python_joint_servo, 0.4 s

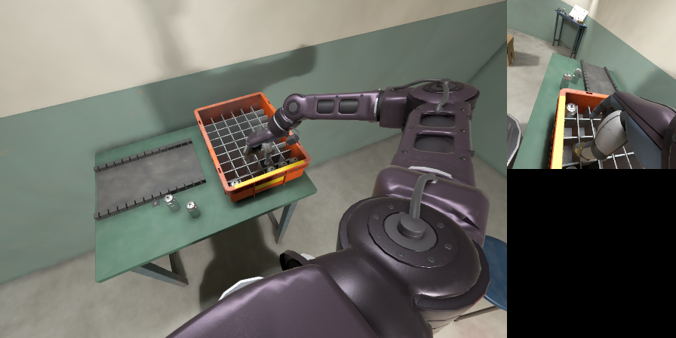R joints 70 75 -95 101 115 -41 -36, 418 -256 151, -19 16 -97, 67 75 -1, 28, tips 13 11 105, 13 67 105, 6 36 60, -8 34 52, -18 34 47. Torso joints 774. Base. Head -33 56. Camera 109 -43 663, 47 -30 -83, -55 -84 0
arm.servo_j([1.227, 1.301, -1.654, 1.763, 2.012, -0.719, -0.633])
arm.gripper.move(0.028)
arm.move_thumb(0.013, 0.011, 0.105)
arm.move_index(0.013, 0.067, 0.105)
arm.move_middle(0.006, 0.036, 0.060)
arm.move_ring(-0.008, 0.034, 0.052)
arm.move_little(-0.018, 0.034, 0.047)
torso.move(0.774)
base.move(0.000, 0.000, 0.000)
head.move(-0.579, 0.976)

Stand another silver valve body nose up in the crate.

arm.servo_j([1.333, 1.064, -1.767, 1.801, 1.801, -0.624, -0.295])
arm.gripper.move(0.029)
arm.move_middle(0.006, 0.036, 0.062)
arm.move_ring(-0.008, 0.034, 0.055)
arm.move_little(-0.017, 0.033, 0.050)
head.move(-0.576, 0.976)
